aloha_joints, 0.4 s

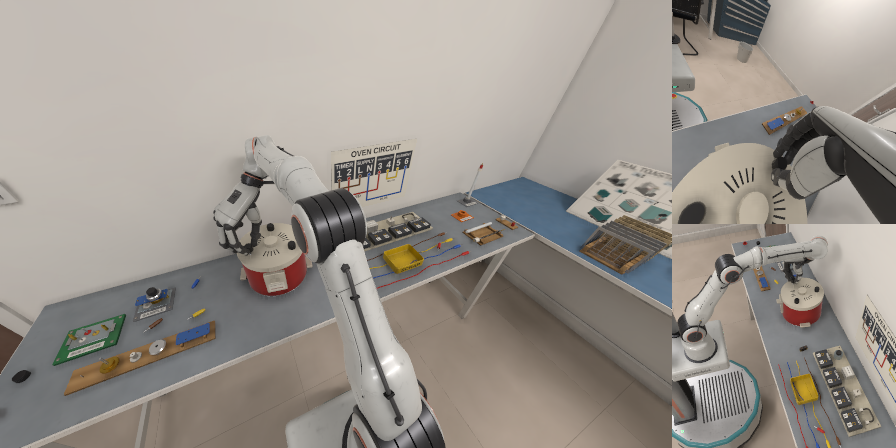R joints -7 33 64 -7 120 -152, 611 183 192, -1 0 -100, -47 88 0, 17, tips 21 46 176, 34 84 178, 8 85 178, -15 61 79, -31 60 73. Torso joints 384. Camera 22 124 682, 73 -30 -61, -38 -92 0
[-0.119, 0.579, 1.119, -0.117, 2.094, -2.658, 0.12, 0.021, 0.046, 0.176, 0.034, 0.084, 0.178, 0.008, 0.085, 0.178, -0.015, 0.061, 0.079, -0.031, 0.060, 0.073, 0.384]

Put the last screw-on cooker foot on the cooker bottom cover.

[-0.120, 0.581, 1.131, -0.109, 2.078, -2.656, 0.01, 0.023, 0.064, 0.171, 0.032, 0.073, 0.175, 0.009, 0.077, 0.175, -0.015, 0.062, 0.079, -0.031, 0.059, 0.073, 0.384]
